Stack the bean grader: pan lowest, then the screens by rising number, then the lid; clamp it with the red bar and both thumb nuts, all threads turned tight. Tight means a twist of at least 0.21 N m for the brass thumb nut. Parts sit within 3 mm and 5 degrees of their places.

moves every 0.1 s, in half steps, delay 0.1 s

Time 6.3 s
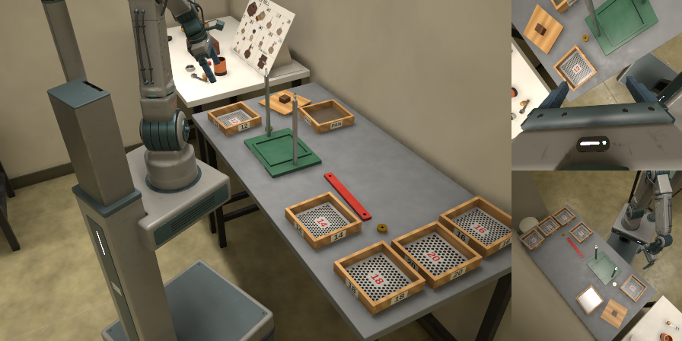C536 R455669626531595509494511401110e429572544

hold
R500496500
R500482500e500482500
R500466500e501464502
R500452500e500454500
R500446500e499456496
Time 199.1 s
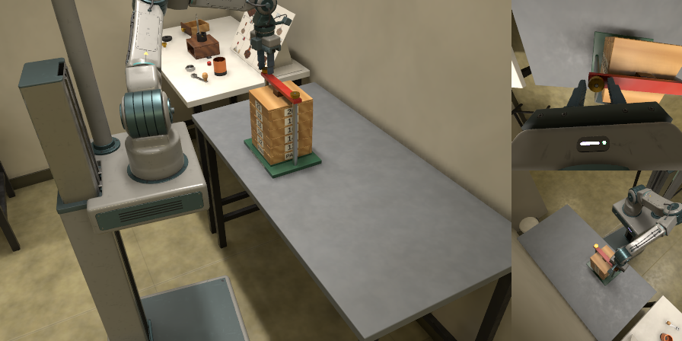C536 R499670626499600500572501431040e419594594

R500500500498390501500
R500498500500390500500
R502498499500390500500e515470481
R500498500500390500500
R500500500500390500500
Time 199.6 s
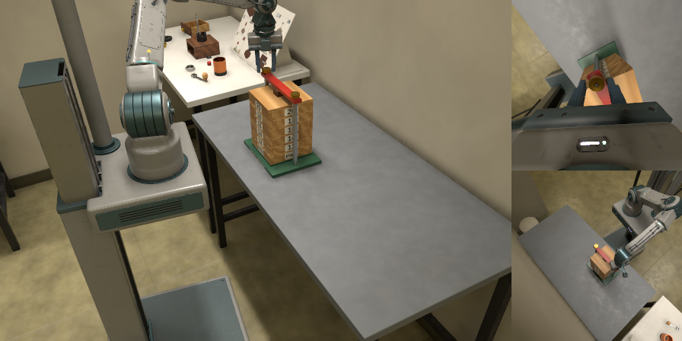C536 R499670627500600499594500534040e424587589

R501500498501390502500e519474480
R499500498500390500500
R500500500500390500500
R500498500498390501500
R502498499498390501500e523480479
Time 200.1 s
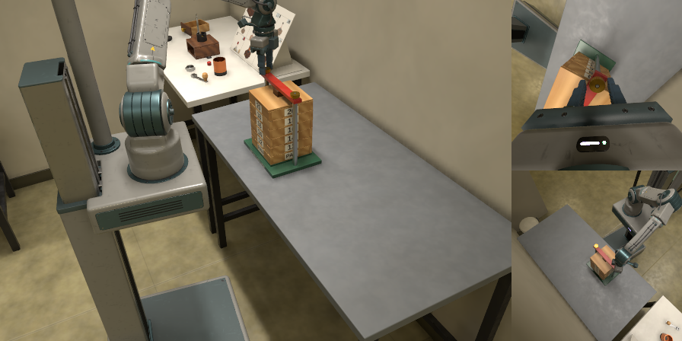C536 R499670626500600499531501595040e429579583

R500500500500390500500
R500500500500392500500
R502498499500392500500e525482478
R500500500498390501500
R498500501498390501500
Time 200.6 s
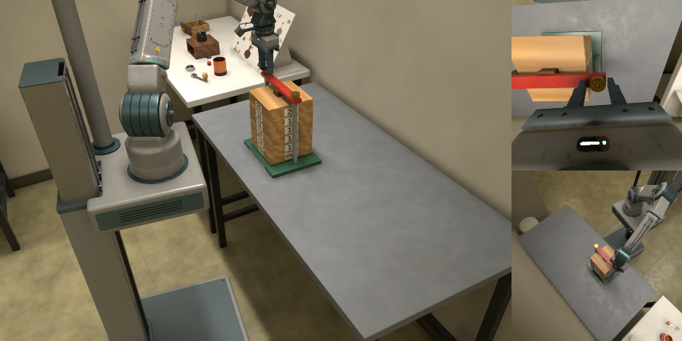C536 R499670627501600500437501578040e436574577

R500500500500390500500e525486480
R501500498500390500500
R500500500498390501500
R500498500498390501500
R500500500501390502500e524492482
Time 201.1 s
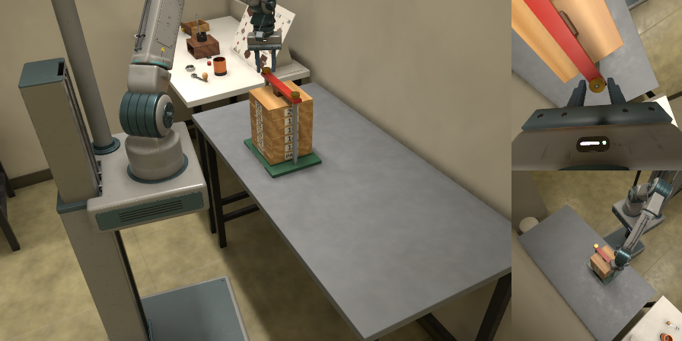C536 R499670627501600500401501488040e443571571

R500500500501390502500
R498500501500390500500
R500500500500390500500
R499500498500390500500
R500500500500392500500e523498485
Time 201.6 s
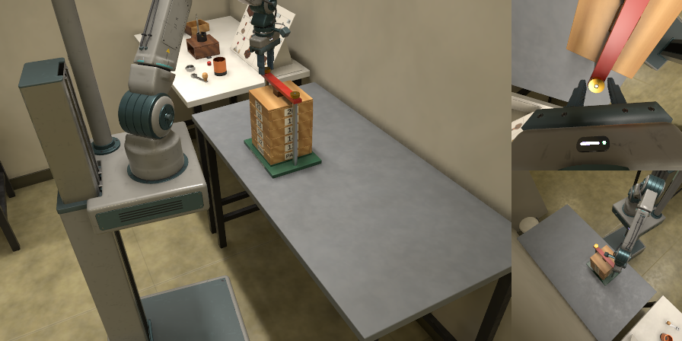C536 R499670627500600501457501410040e450569566

R500498500500392500500
R500500500500390500500
R501500498500390500500
R501500498500414500500
R500500500500456500500e504500499
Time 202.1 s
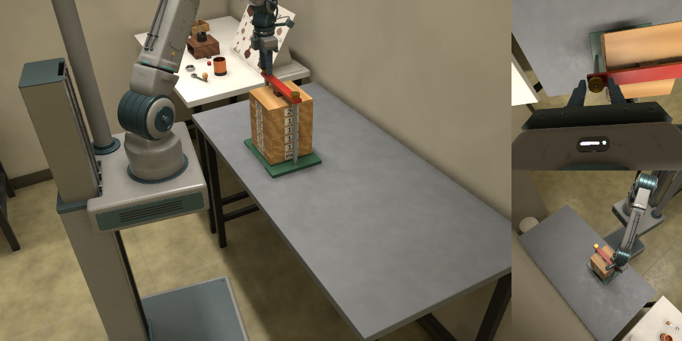C536 R499670626499600501551501414040e456569562

hold
hold
hold
R501498498500502500460
R500498500
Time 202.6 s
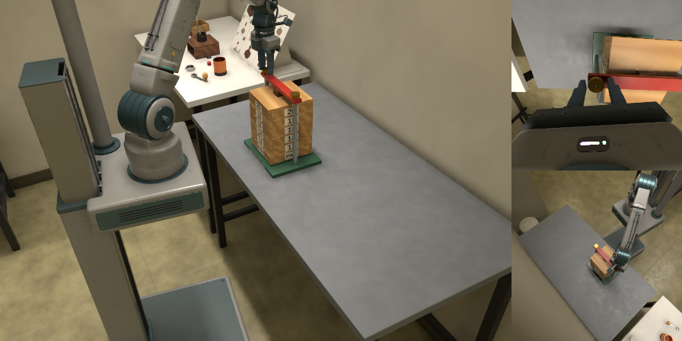C536 R499670627499600501552501415038e456569562

hold
hold
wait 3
R499500498500544500500
R499500498500588500500
R499500498500608500500
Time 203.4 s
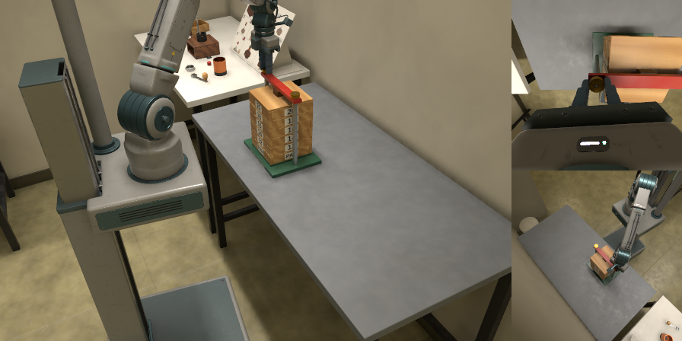C536 R498670627499600501534501406028e454569563

R501500498500608500500
R501500498500608500500e472504519
R501500498500608500500
R501500498500608500500
R501500498499608498500
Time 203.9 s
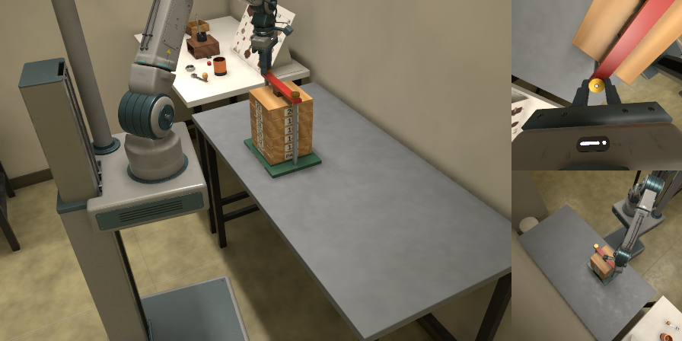C536 R498670627500600501440500420028e448570567

R501500498499610498500e471506521
R501500498499610498500
R501500498499608498500
R501500498499608498500e471510521
R501500498499608498500
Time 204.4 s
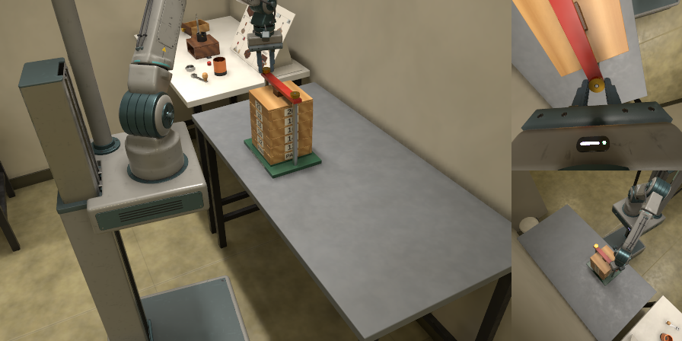C536 R498670627500600500401500517028e441572573

R501500498499608498500
R501500498499608498500e470516524
R501500498499608498500
R501500498499608498500
R501500498499608498500
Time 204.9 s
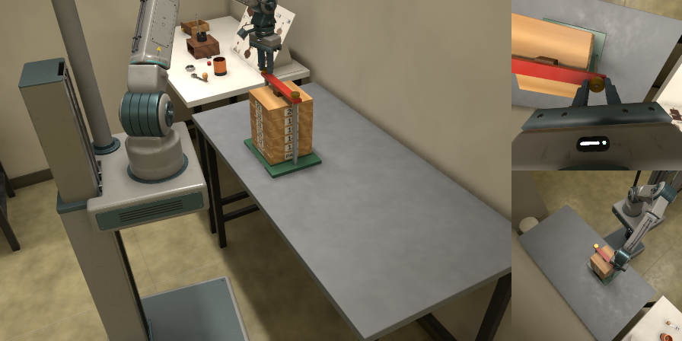C536 R499670627500600500460500591028e435576578

R501500498499610498500e470522526
R501498498499610498500
R501498498499608498500
R501498498499608498500e474526525
R499498498500608500500
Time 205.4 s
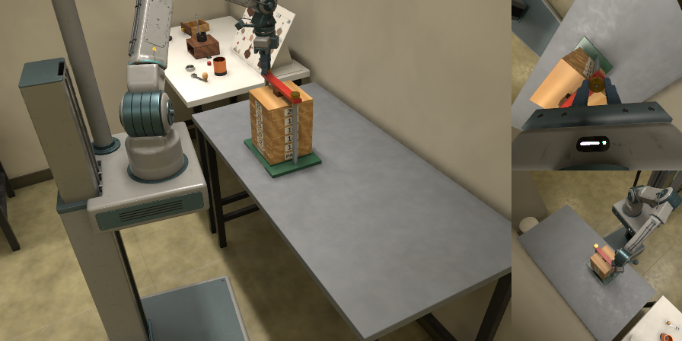C536 R499670627500600500546501589028e428581584

R499498498500608500500
R499498498499608498500e476528524
R499498498499608498500
R499498498500608500500
R499498498500606500500e479532521
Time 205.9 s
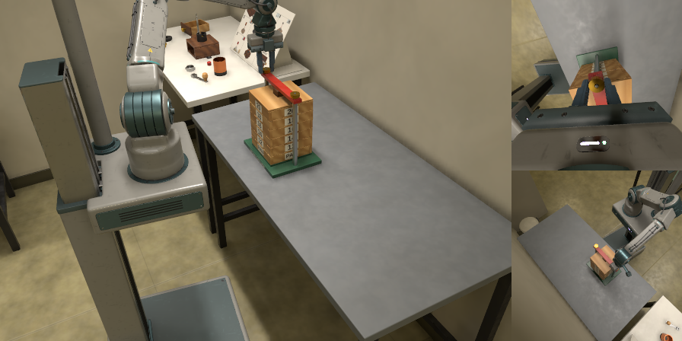C536 R499671627499600500600501500028e423588590

R499498498499596498500
R499498498499582498500
R499498498500568500500
R499498498500556500500
R499498498500544500500
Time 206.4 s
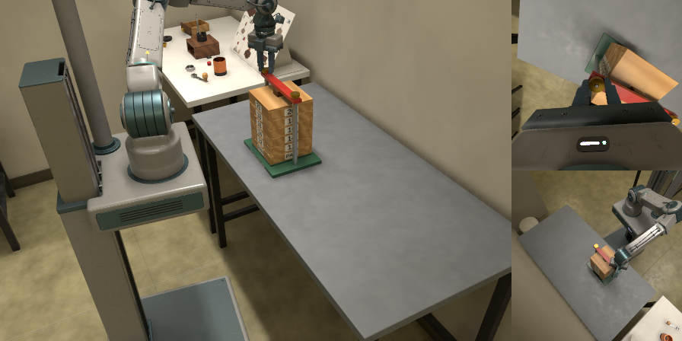C536 R499671627499600500579501438028e420594594

R499498498500534500500
R499498498500522500500
R499500498500500500500
hold
hold
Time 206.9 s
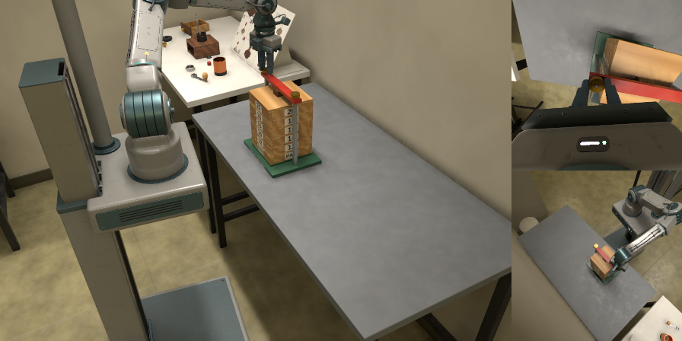C536 R499671627499600500567501426028e419595594

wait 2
R500500500500500500500
R500500500500506500500
R500500500500514500500
R500500500500522500500
R500500500500522500500
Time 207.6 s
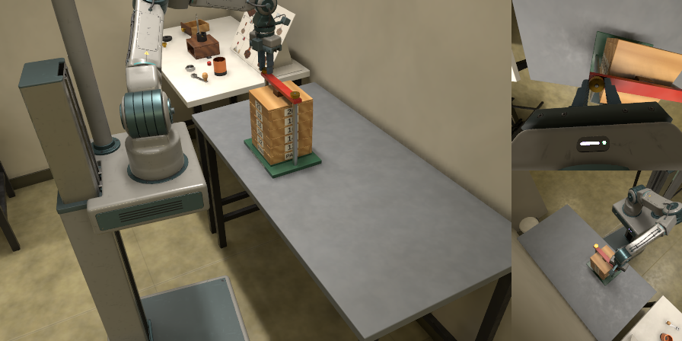C536 R499671627499600500562501422028e419595594

R500500500500516500500
hold
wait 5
R502502499
hold
hold
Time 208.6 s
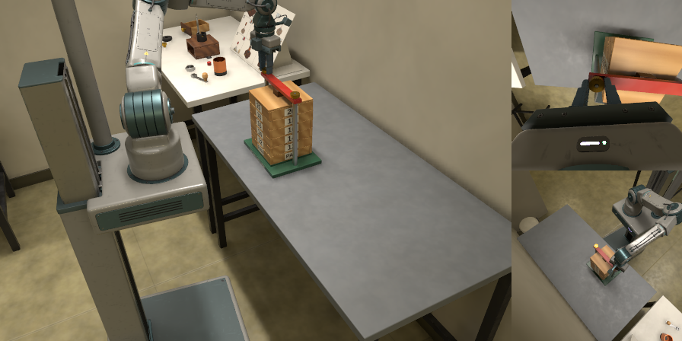C536 R499671627499600500558501418028e419596595

R502502499500502500520
hold
R500500500
hold
hold
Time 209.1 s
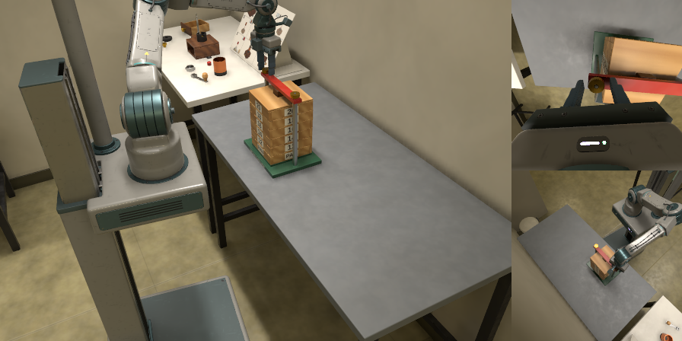C536 R499671627499600500557501418048e419596595

hold
R500478500
R498452499
R490434495
R485430492e484472482
R481434491e482474482
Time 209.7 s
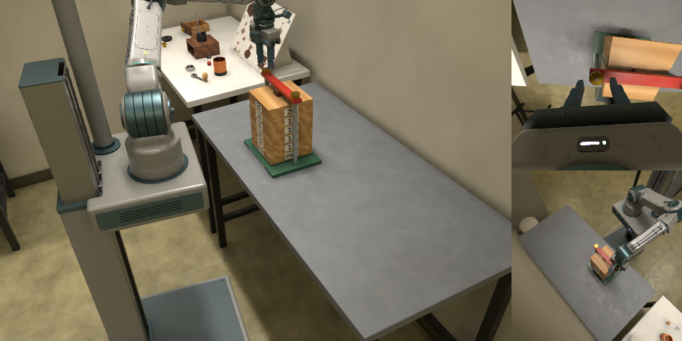C536 R497661626499600500557501418048e417590591

R478444490e480476481
R478458490
R480468489
R488482493
R495494497
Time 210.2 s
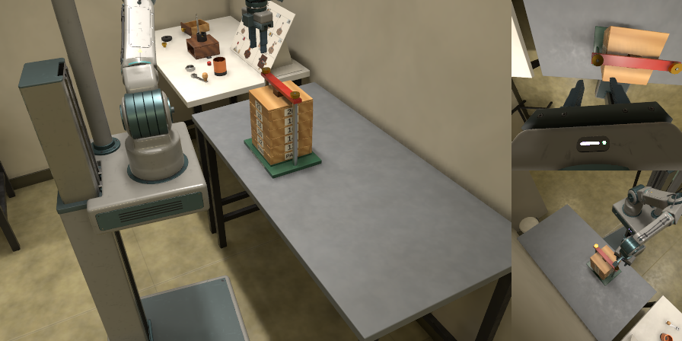C536 R492648624499600500557501418048e413585587

hold
hold
hold
hold
hold
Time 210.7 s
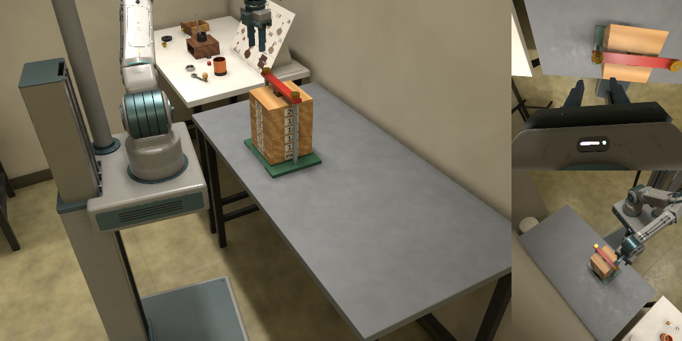C536 R492648624499600500557501418048e413585587

hold
hold
hold
hold
hold
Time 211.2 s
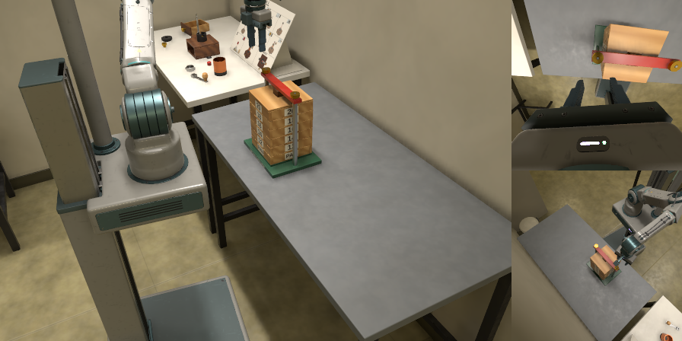C536 R492648624499600500557501418048e413585587

done
